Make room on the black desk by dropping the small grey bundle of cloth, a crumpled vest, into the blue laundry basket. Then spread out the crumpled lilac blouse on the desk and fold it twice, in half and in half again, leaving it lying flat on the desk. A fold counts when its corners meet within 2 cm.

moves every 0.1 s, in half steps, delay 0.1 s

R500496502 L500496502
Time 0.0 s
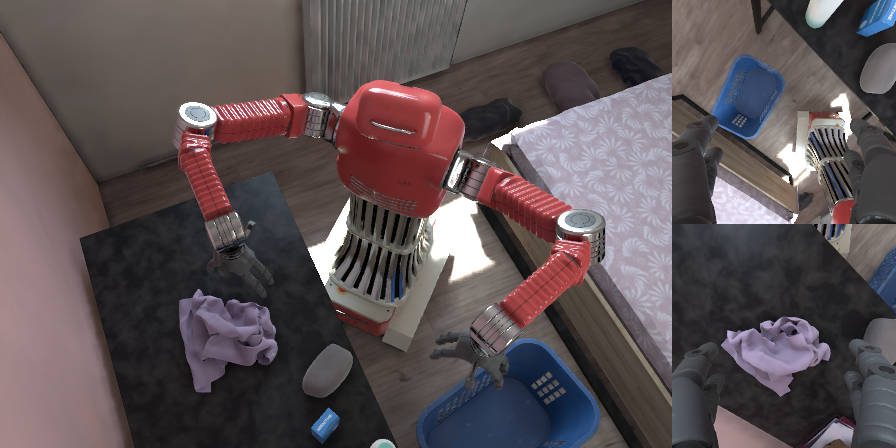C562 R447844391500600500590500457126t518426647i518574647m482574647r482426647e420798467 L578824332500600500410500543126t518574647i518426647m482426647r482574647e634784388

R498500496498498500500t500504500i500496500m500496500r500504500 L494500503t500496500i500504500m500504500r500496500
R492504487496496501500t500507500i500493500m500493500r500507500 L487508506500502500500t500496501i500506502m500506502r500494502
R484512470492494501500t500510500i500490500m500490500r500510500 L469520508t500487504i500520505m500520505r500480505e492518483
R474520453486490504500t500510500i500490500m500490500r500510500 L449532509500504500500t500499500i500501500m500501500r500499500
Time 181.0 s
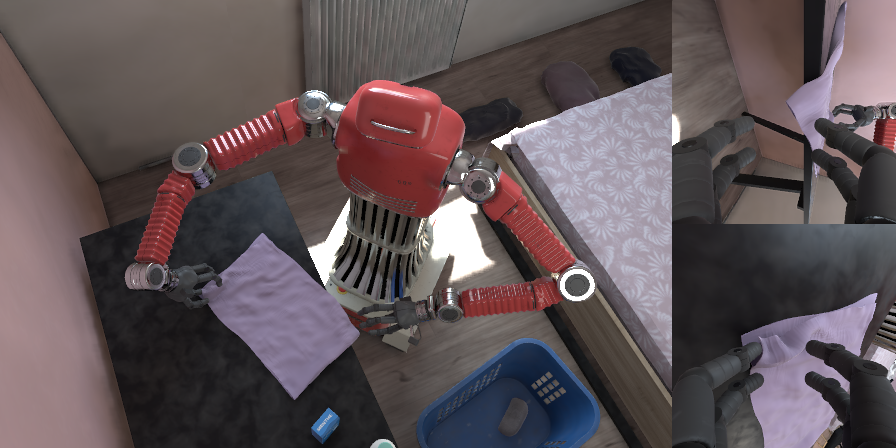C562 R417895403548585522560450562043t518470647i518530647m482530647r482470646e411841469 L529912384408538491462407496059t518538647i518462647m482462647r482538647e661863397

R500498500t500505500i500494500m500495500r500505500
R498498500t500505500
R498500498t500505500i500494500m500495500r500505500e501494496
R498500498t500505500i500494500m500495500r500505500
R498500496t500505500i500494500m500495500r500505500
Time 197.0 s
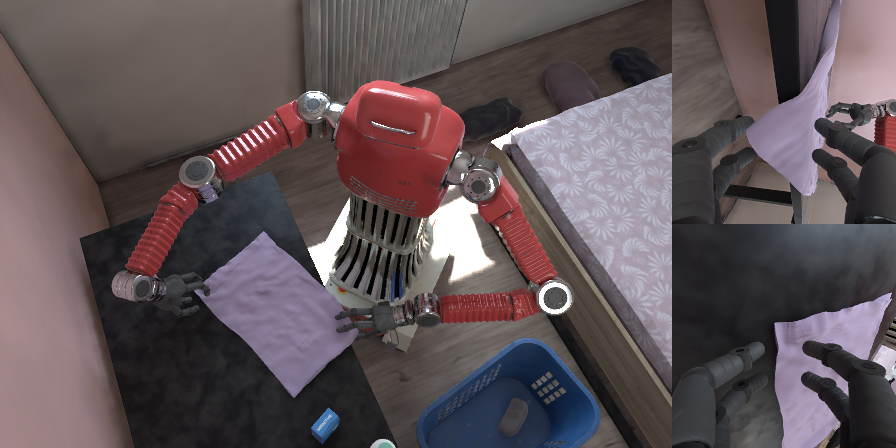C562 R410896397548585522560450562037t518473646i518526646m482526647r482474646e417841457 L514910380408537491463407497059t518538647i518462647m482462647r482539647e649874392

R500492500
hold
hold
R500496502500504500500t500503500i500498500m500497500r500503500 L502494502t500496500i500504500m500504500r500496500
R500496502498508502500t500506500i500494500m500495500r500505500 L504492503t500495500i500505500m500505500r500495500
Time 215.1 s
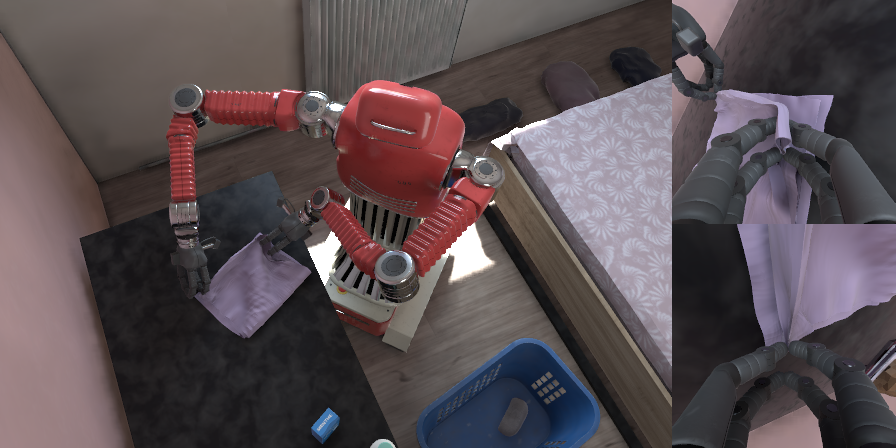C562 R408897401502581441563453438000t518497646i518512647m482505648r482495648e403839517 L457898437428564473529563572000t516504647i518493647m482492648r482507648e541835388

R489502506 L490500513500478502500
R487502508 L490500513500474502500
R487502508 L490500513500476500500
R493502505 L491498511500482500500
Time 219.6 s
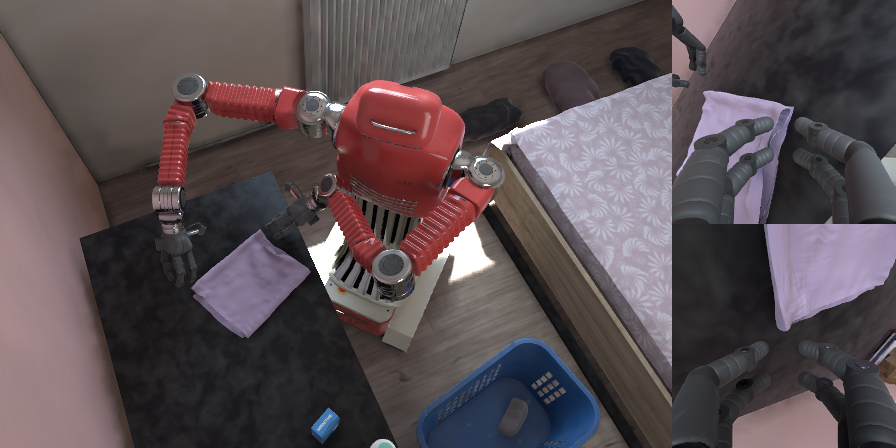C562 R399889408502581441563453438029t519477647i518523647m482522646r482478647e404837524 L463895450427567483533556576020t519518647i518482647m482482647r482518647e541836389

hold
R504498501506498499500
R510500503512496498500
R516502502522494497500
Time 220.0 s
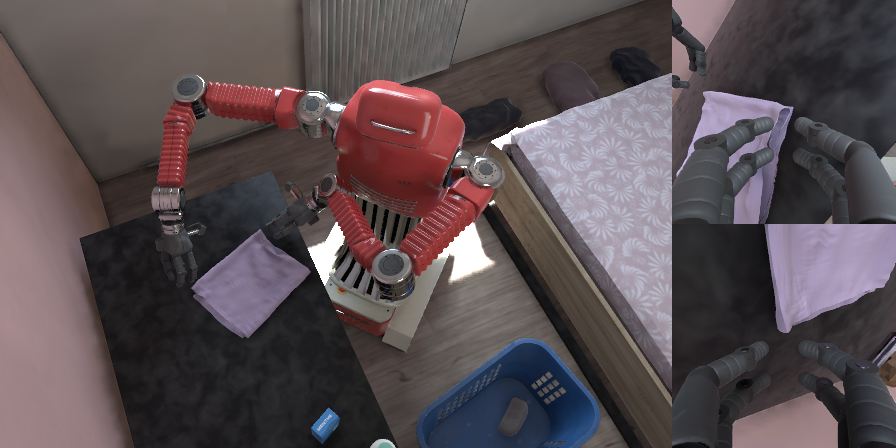C562 R399889408503583444564455438029t519477647i518523647m482522646r482477647e404837524 L463895450427567483534556576020t519518647i518482647m482482647r482518647e541836389

R521506503530492496500
R523506503532490496500e493494446
R523508505534490498500
R523506505534492498500
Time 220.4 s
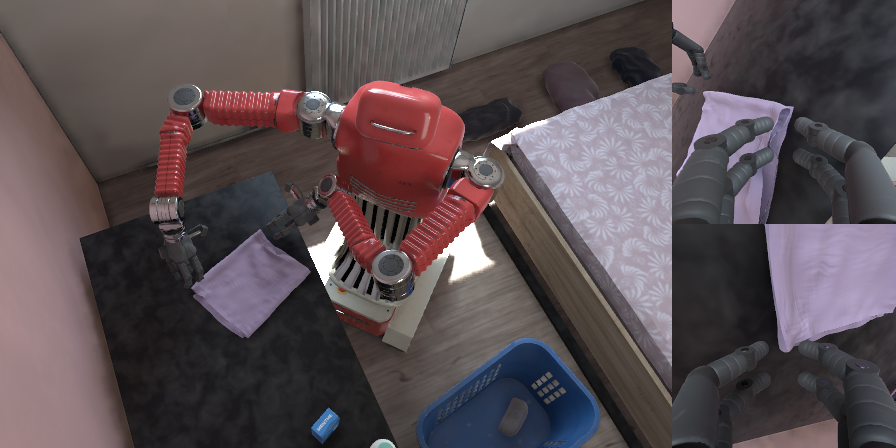C562 R404891409509593463567467433029t519477647i518523647m482522646r482477647e403836515 L463895450427567483534556576020t519518647i518482647m482482647r482518647e541836388

R523508505534492498500
R519512504526492499500
R514518502518494498500
R510524501
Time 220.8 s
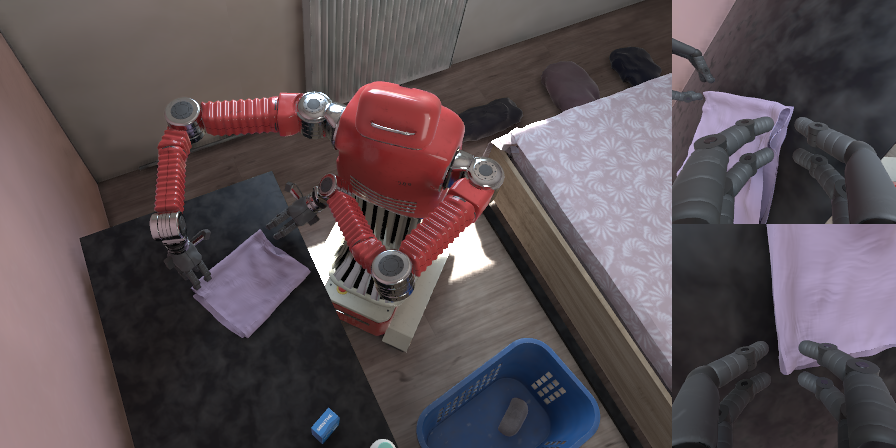C562 R408895410512598485570481432029t519477647i518523647m482522646r482477647e402836502 L463895450427567483534556576020t519518647i518482647m482482647r482518647e541837388

R506526499502500500500
R506520497
R509512493
R511504489
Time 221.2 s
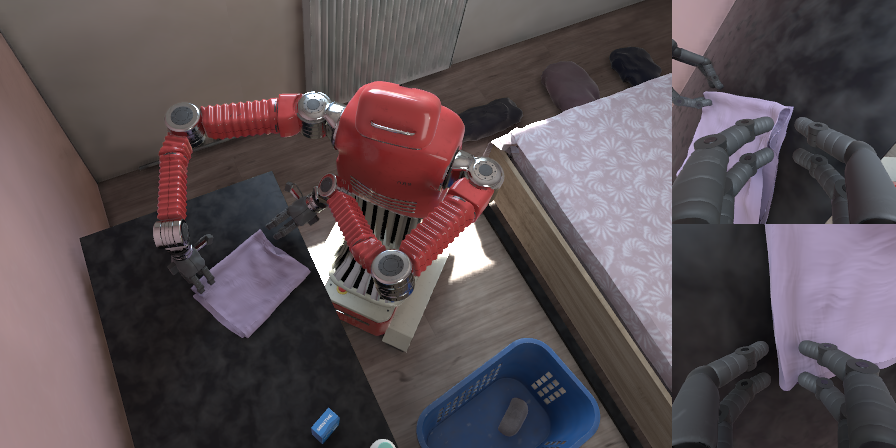C562 R410900410513598487571482431029t519477647i518523647m482522646r482477647e403838499 L463895450427567483534556576020t519518647i518482647m482482647r482518647e541837388

R512496486
R512494486
R510494485
R508494485
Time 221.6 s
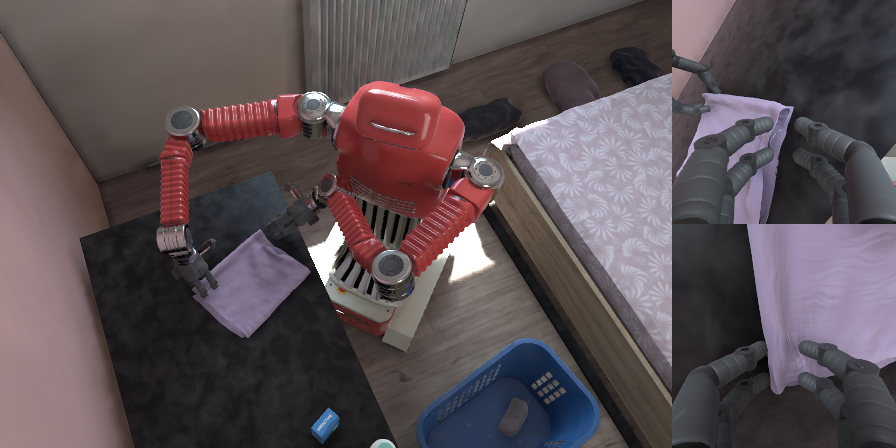C562 R413900406513598487571482431029t519477647i518523647m482522646r482477647e403838496 L463895450427567483534556576020t519518647i518482647m482482647r482518647e541837388

R508494487
R507496489
R505498493
R504498498
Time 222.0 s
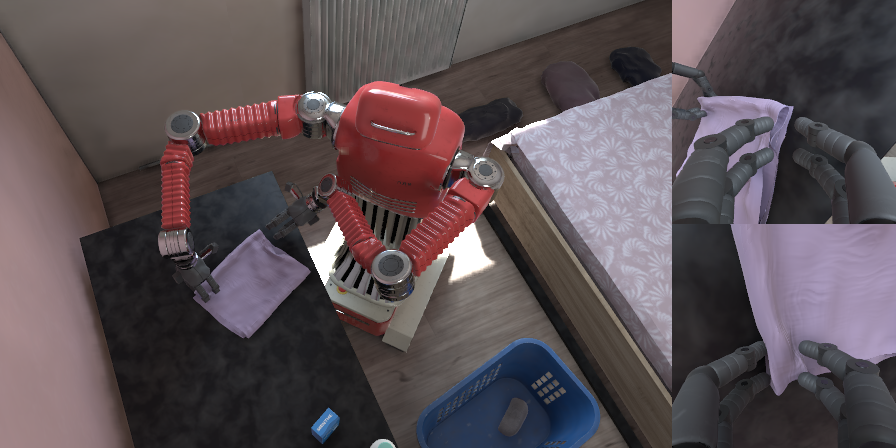C562 R414900403513598487571482431029t519477647i518523647m482522646r482477647e403839493 L463895450427567483534556576020t519518647i518482647m482482647r482518647e541837388

hold
hold
R500496502t500502500i500497500m500499500r500502500
R500496502498500498500t500506500i500494500m500496500r500505500
R499496504495500495500
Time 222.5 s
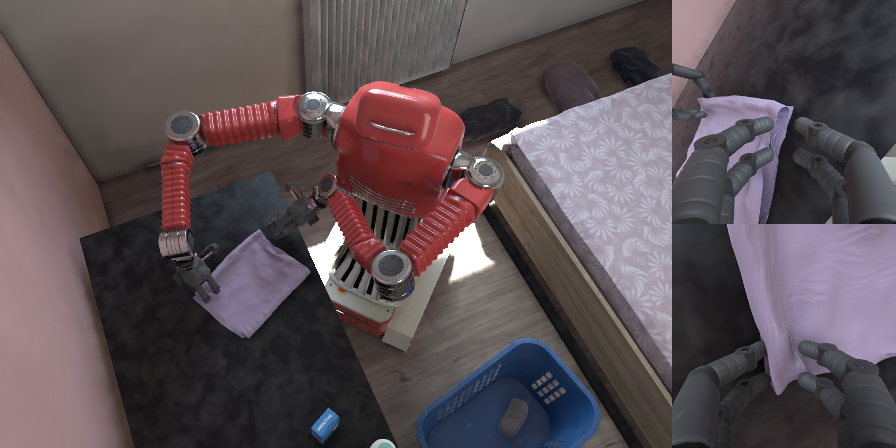C562 R414900403513598487570481432025t519480647i518521647m482521646r482479647e403839493 L463895450427567483534556576020t519518647i518482647m482482647r482518647e541837388

R499498504493500493500t500506500i500494500m500496501r500505500
R499496504493500493500t500506500i500494500m500496501r500505500
R499496504493500493500t500506500i500494500m500495500r500505500
R497498504491500491500t500506500i500494500m500494500r500505500
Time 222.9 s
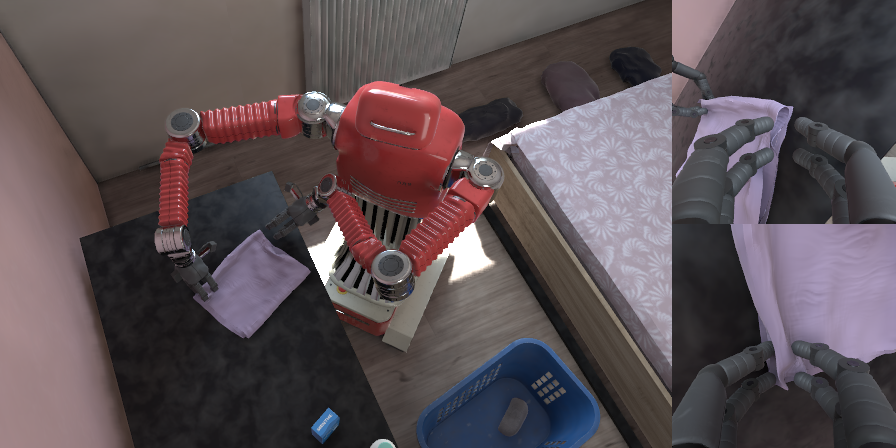C562 R414900404519597482569474433010t519487647i518514647m482516647r482485647e403839497 L463895450427567483534556576020t519518647i518482647m482482647r482518647e541837388

R497498506491500491500t500506500i500494500m500494500r500505500
R499496506491500491500t500506500i500494500m500494500r500505500
R499496504491500491500t500506500i500493500m500494500r500506500
R499498504493500491500t500506500i500492499m500494500r500506500
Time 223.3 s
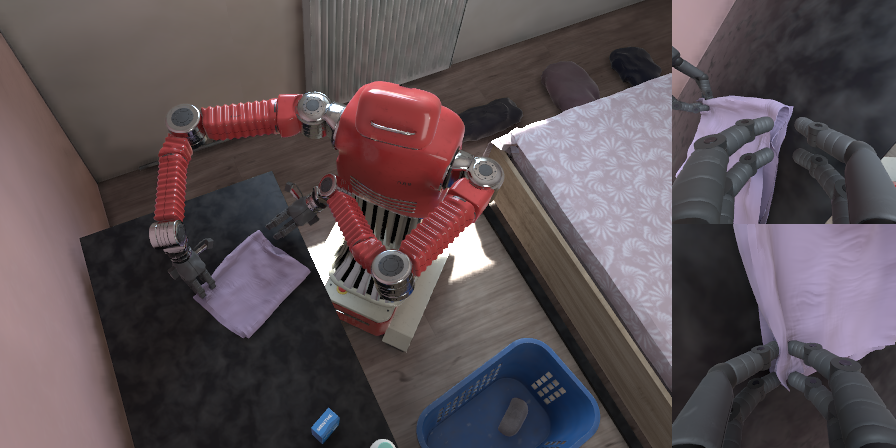C562 R413900404525594475567465435001t519493648i518510648m482510647r482491647e403840501 L463895450427567483534556576020t519518647i518482647m482482647r482518647e541837388

R497498506493500493500t500507499i500491499m500494500r500506500
Rt500503498i500494497m500493499r500507499
R500498502498500498500m500491499r500508499
Rt500514494i500479490m500483492r500517492
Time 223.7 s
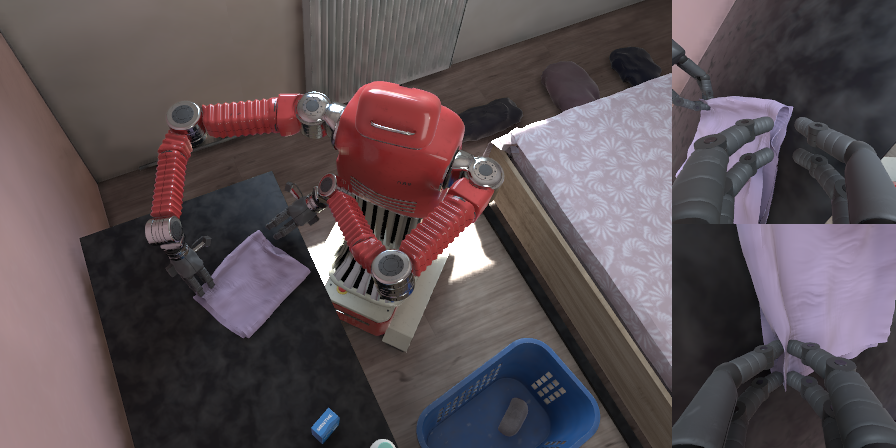C562 R413900405528592472566460436000t519494648i518509649m482508649r482492649e402841503 L463895450427567483534556576020t519518647i518482647m482482647r482518647e541837388

Rt500524488i500467481m500470482r500529482
Rt500530482i500457471m500461471r500539471
hold
hold
hold
R502496502r500538473
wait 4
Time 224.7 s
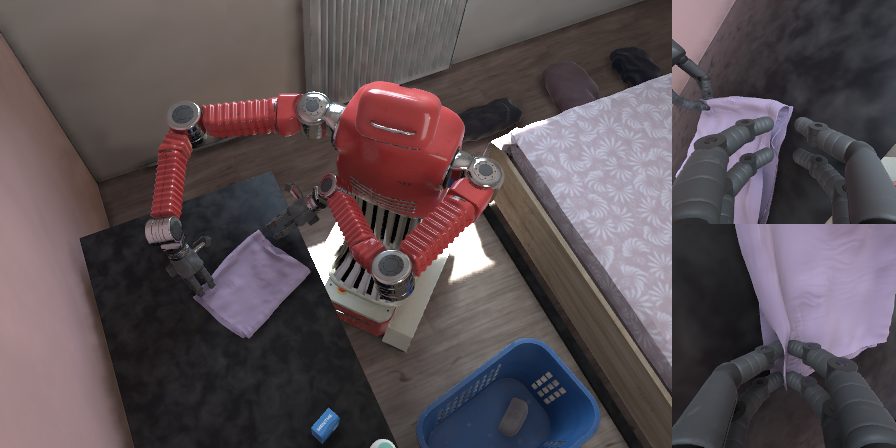C562 R413900405529592472566460436000t519495648i518510649m482508648r482493648e402841503 L463895450427567483534556576020t519518647i518482647m482482647r482518647e541837388

R502498498
R505498493
R507496491500500498500
R507496489
R507498489
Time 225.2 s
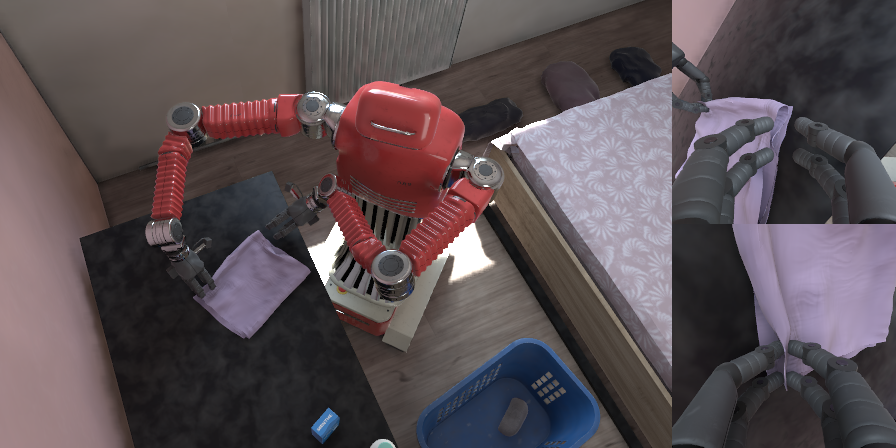C562 R414900403529591472565459436000t519495648i518510649m482508648r482493648e403841501 L463895450427567483534556576020t519518647i518482647m482482647r482518647e541837388

R507498489
R508496487
R509496489
R507496491
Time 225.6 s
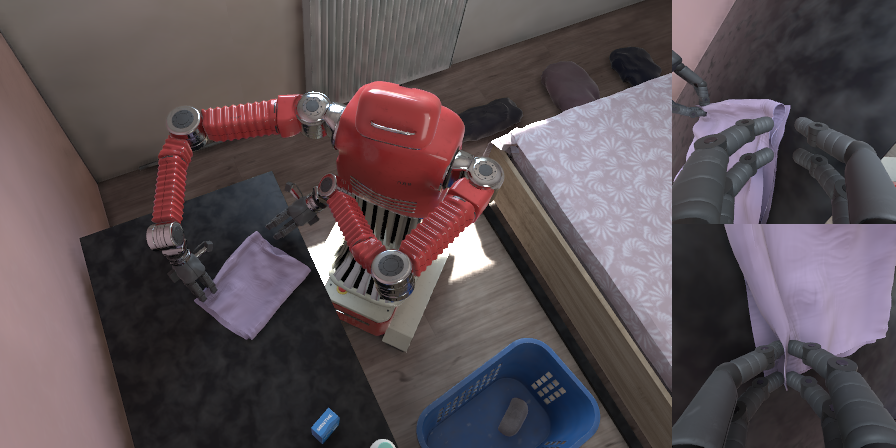C562 R415900401529591472565459436000t519495648i518510649m482508648r482493648e403842499 L463895450427567483534556576020t519518647i518482647m482482647r482518647e541837388

R503498494
R503498496
hold
hold
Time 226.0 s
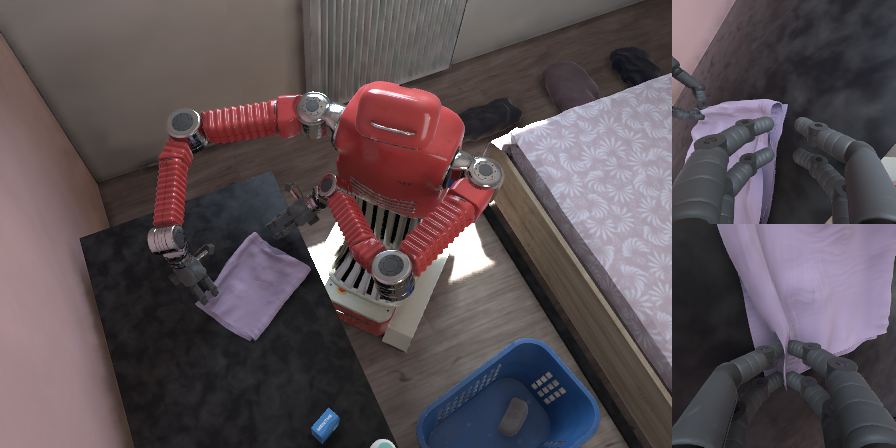C562 R416900399529591472565459436000t519495648i518510649m482508648r482493648e403842498 L463895450427567483534556576020t519518647i518482647m482482647r482518647e541837388

R500496502
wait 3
L500496500502496502500t500503500i500497500m500497500r500504500
L498496498506490501500t500507500i500493500m500493500r500507500
L495494495510480501500t500510500i500490500m500490500r500510500
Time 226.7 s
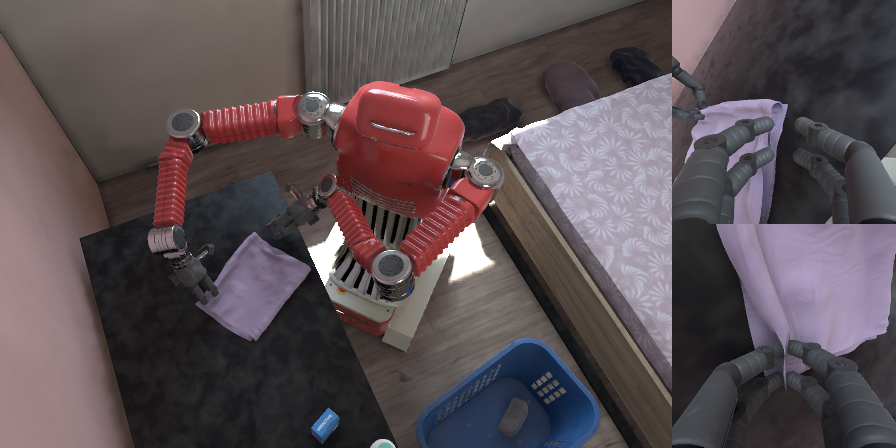C562 R416900399529591472565459436000t519495648i518510649m482508648r482493648e403842498 L463895450427567483532555577023t519519647i518481647m482481647r482520647e540838389

L495492493514472500500t500511500i500489500m500489500r500511500
L493490493516468502500t500511500i500488500m500488500r500512500
L493488491516468502500t500511500i500488500m500488500r500512500
L493490491516466502500t500511500i500488500m500488500r500512500
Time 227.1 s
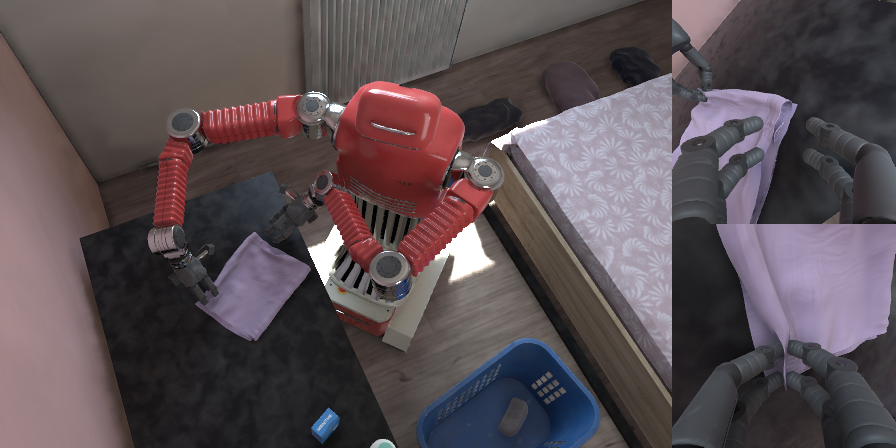C562 R416900399529591472565459436000t519495648i518510649m482508648r482493648e403842498 L461894448431569475514546588049t519533647i518468647m482468647r482532647e539842391

L493490489516466502500
L493490491516468502500
L493490491516468502500
L493490491518466502500
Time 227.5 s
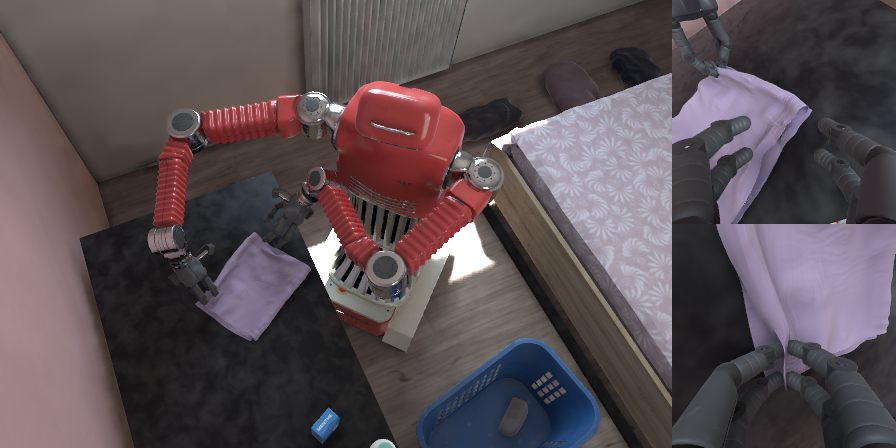C562 R416900399529591472565459436000t519495648i518510649m482508648r482493648e403842498 L460892445438572468491534594067t519542647i518458647m482458647r482542647e537846393

L493490491518466502500
L493490491516466502500
L493488489516468502500e492500513
L493490489516468502500e491484509
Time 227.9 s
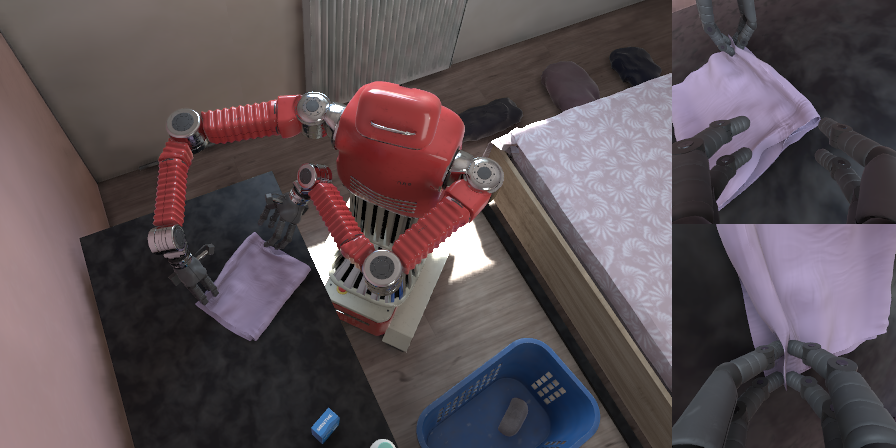C562 R416900399529591472565459436000t519495648i518510649m482508648r482493648e403842498 L458891443446576463466521592068t519542647i518458647m482458647r482542647e535849396

L493490489517466504500e489486509
L493490491516466502500e489482507
L491488489516468502500e491484507
L491492489516470502500e495498507
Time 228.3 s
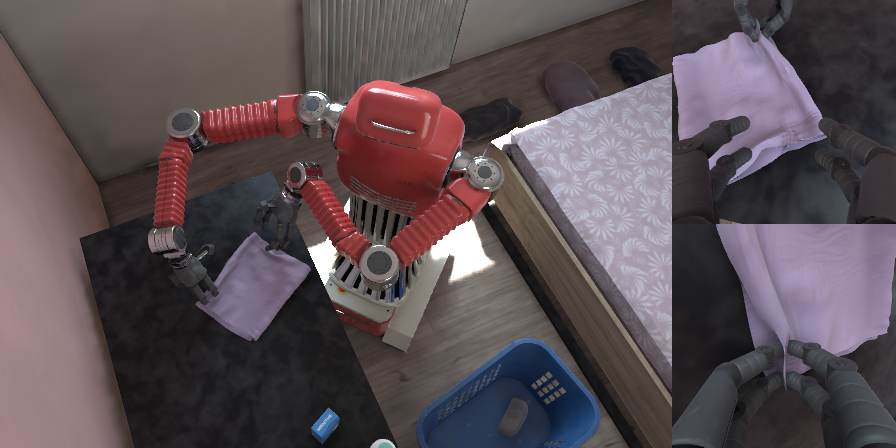C562 R416900399529591472565459436000t519495648i518510649m482508648r482493648e403841498 L456889440455580461444509582068t519542647i518458647m482458647r482542647e532845398

L491498489516470502500e493492507
L491510489510478501500e496488502
L489520489506488501500e498496502
L491528491
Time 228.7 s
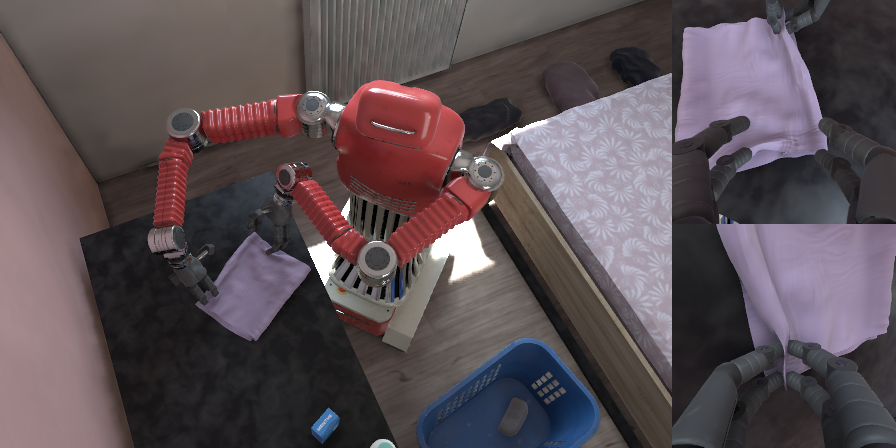C562 R416900399529591472565459436000t519495648i518510649m482508648r482493648e403841498 L455890438461583461430501571068t519542647i518458647m482458647r482542647e531844399

L493532493
L498530496
L500524500500500500500
L500518502
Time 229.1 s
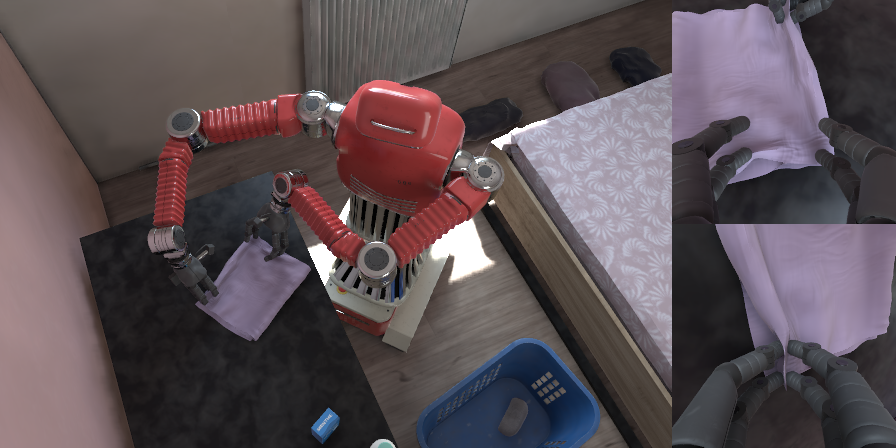C562 R416900399529591472565459436000t519495648i518510649m482508648r482493648e403841498 L453897436462584461429500570068t519542647i518458647m482458647r482542647e532847399

L500510502
L500502502
hold
hold
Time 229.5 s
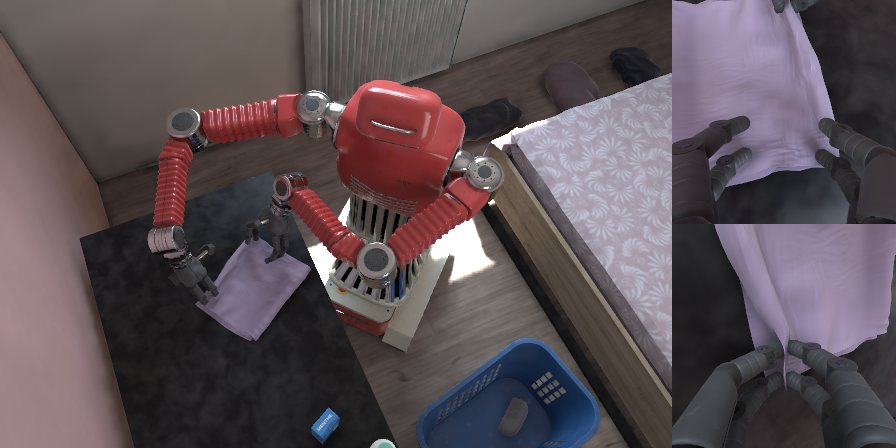C562 R416900399529591472565459436000t519495648i518510649m482508648r482493648e403841498 L453900436462584461429500570068t519542647i518458647m482458647r482542647e532847400

L500500500
R502496500
R504494499498500500500 L502502500
R504492498 L502504500
R506494497500496500500 L500506502m500499500
R507496495500490500500
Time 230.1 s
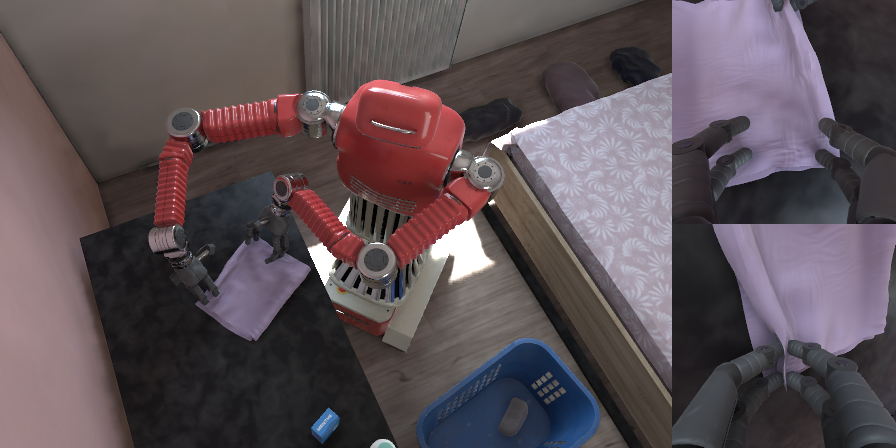C562 R417899399529591471566459437000t519495648i518510649m482508648r482493648e403841497 L453900436462584461428500570068t519542647i518458647m482458647r482542647e532847400

R509498493500486500500 L502508500m500499500r500501500
R509498495500484500500 L502508500
R509496495500488500500
R505498495500492500500
